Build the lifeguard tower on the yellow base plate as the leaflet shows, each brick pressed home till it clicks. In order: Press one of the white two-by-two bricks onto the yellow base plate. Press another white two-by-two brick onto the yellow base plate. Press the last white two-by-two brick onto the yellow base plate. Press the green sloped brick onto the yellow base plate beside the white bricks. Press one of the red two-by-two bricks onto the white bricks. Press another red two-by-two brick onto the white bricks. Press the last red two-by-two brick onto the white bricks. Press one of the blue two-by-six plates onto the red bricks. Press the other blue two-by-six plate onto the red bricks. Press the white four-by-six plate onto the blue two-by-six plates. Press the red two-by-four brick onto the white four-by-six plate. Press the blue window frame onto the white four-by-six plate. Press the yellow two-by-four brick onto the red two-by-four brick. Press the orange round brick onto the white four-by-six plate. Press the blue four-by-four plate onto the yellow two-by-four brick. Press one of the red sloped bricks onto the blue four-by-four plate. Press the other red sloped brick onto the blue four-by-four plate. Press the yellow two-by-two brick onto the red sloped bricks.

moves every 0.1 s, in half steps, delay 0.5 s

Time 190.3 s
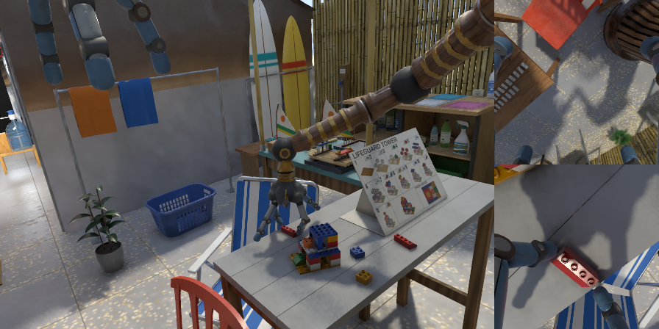C520 R522655512500600500440500580072t500454679i645500659m500545679r355500658e616539496 L448503349500600500578500562195t500610679i610500679m500390679r390500679e509440432

Rt500524486i492500506m500464479r508500507
Rt500524488i492500506m500465481r509500507
Rt500525489i492500506r508500506
Ri492500505m500465482r508500506
Ri492500505r508500505
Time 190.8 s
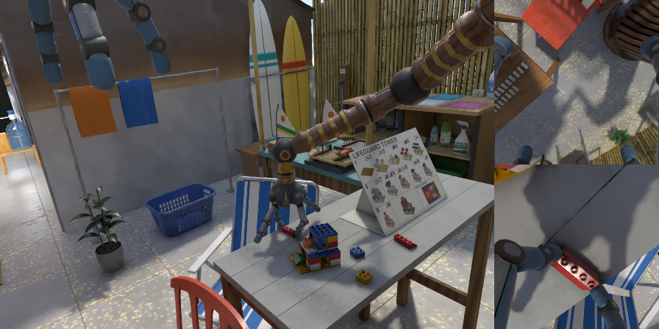C520 R522655512500600500440500580058t500461680i643500660m500539680r355500659e615540496 L448503349500600500578500562195t500610679i610500679m500390679r390500679e509440432

R502496498i492500505r508500505
R502484498500498500500i492500505r505500503
R500470498500492500500i492500504r506500503e500482512
R501454496500474500500e502468521
R503442494500452500500r505500503e506462525
